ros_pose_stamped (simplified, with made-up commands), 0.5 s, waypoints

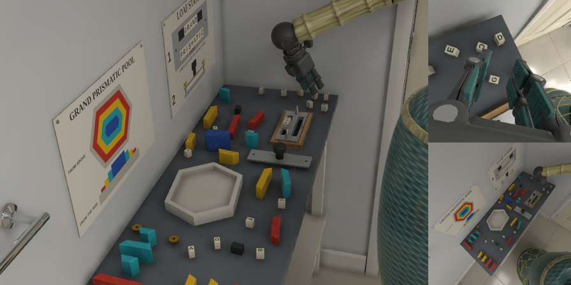R 715 -433 939, -14 -47 -87, -96 27 1, 34. Base. Camera -259 1017 1791, 60 -60 -52, -73 -68 -5
pose: {position: {x: 0.7150, y: -0.4327, z: 0.9392}, orientation: {x: 0.587, y: -0.768, z: 0.151, w: 0.207}}
gripper: {position: 0.0345}
base: {forward: 0.0000, left: 0.0000, turn_left: 0.000}

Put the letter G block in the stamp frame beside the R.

pose: {position: {x: 0.7153, y: -0.4352, z: 0.9003}, orientation: {x: 0.588, y: -0.766, z: 0.156, w: 0.207}}
base: {forward: -0.0001, left: 0.0000, turn_left: -0.001}
